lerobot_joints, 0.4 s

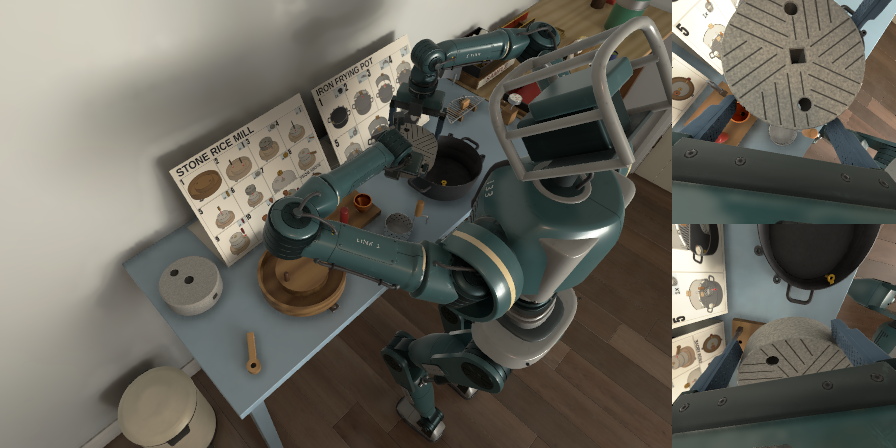R joints 107 34 -92 103 -72 93 -45, 423 -107 253, -3 4 -100, -91 -41 1, 110. L joints 111 40 -101 130 -92 50 29, 370 7 238, 24 -53 -81, -91 -42 0, 110. Torso joints 430. Base. Camera -76 665 1032, 43 -42 -80, -69 -72 1
{"right_j1.pos": 107.4, "right_j2.pos": 34.4, "right_j3.pos": -92.2, "right_j4.pos": 103.3, "right_j5.pos": -71.8, "right_j6.pos": 92.7, "right_j7.pos": -45.1, "right_grip.pos": 100, "left_j1.pos": 111.4, "left_j2.pos": 39.9, "left_j3.pos": -100.6, "left_j4.pos": 129.5, "left_j5.pos": -91.6, "left_j6.pos": 50.1, "left_j7.pos": 28.9, "left_grip.pos": 100, "t1.pos": 429.7, "forward.pos": 0.0, "left.pos": 0.0, "turn_left.pos": 0.0}

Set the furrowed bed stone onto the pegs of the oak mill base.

{"right_j1.pos": 107.2, "right_j2.pos": 34.2, "right_j3.pos": -91.1, "right_j4.pos": 103.7, "right_j5.pos": -70.1, "right_j6.pos": 91.2, "right_j7.pos": -44.7, "right_grip.pos": 100, "left_j1.pos": 111.3, "left_j2.pos": 39.6, "left_j3.pos": -100.0, "left_j4.pos": 129.4, "left_j5.pos": -94.0, "left_j6.pos": 48.0, "left_j7.pos": 30.5, "left_grip.pos": 100, "t1.pos": 430.4, "forward.pos": 1.6, "left.pos": 14.7, "turn_left.pos": 0.0}
